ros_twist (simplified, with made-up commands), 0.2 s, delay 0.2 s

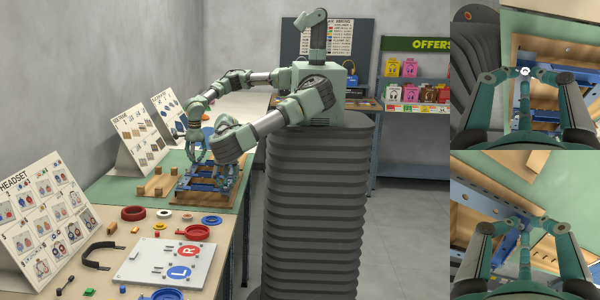R 519 -220 66, 0 0 -100, -9 -100 0, 22, tips 0 -20 147, 16 9 147, -16 10 146. L 360 93 66, 0 0 -100, 84 55 0, 22, tips 0 20 147, 16 -10 146, -16 -9 146. Base. Camera 276 1729 702, 5 -96 -29, -100 -6 1

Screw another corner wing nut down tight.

right_twist: {linear: {x: -0.006, y: -0.005, z: -0.004}, angular: {x: -0.02, y: -0.02, z: -0.72}}
right_gripper: {position: 0.022}
right_thumb: {thumb_x: 0.000, thumb_y: 0.000, thumb_z: 0.000}
right_index: {index_x: 0.000, index_y: 0.000, index_z: 0.000}
right_middle: {middle_x: 0.000, middle_y: 0.000, middle_z: 0.000}
left_twist: {linear: {x: -0.018, y: 0.010, z: 0.000}, angular: {x: 0.01, y: 0.00, z: -1.97}}
left_gripper: {position: 0.022}
left_thumb: {thumb_x: 0.000, thumb_y: 0.000, thumb_z: 0.000}
left_index: {index_x: 0.000, index_y: 0.000, index_z: 0.000}
left_middle: {middle_x: 0.000, middle_y: 0.000, middle_z: 0.000}
cmd_vel: {linear: {x: 0.000, y: 0.000}, angular: {z: 0.00}}
